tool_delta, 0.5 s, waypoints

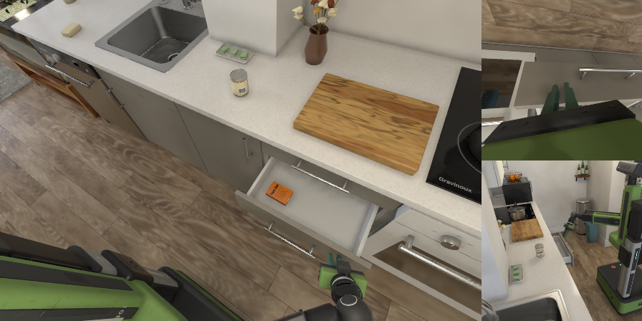R 201 834 125, 13 82 56, -97 0 23, 14. Camera 1544, -10 85 52, 99 11 0

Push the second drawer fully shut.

R397454571500499500501
